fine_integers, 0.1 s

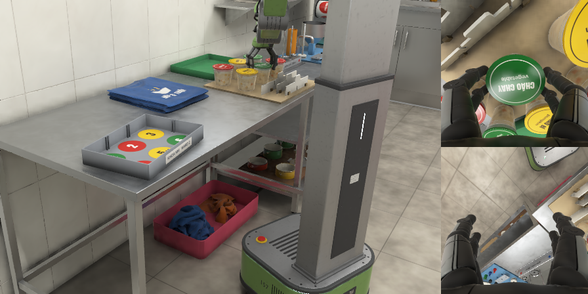R 296 -510 209, 0 0 -100, 40 91 0, 126, tips 18 -74 147, 18 74 147, -18 74 147, -18 -74 147. L 503 -136 83, 0 0 -100, 28 96 0, 91, tips 19 56 147, 18 -52 147, -18 -51 147, -18 53 147. Base. Camera -1074 1273 610, 73 -55 -40, -59 -81 2
29645,-51040,20950,-6490,-30729,16,12610,1842,-7384,14667,1842,7368,14672,-1842,7367,14672,-1842,-7366,14673,50334,-13569,8301,-4394,-31097,-23,9128,1897,5552,14667,1842,-5176,14680,-1842,-5148,14686,-1842,5251,14662,0,0,0

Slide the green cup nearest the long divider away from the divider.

29648,-51030,20955,-6490,-30724,25,12610,1842,-7381,14668,1842,7362,14674,-1842,7362,14675,-1842,-7362,14674,50322,-13555,8300,-4394,-31095,-28,9830,1797,5752,14667,1842,-5676,14680,-1842,-5701,14669,-1842,5771,14647,-2,-5,2
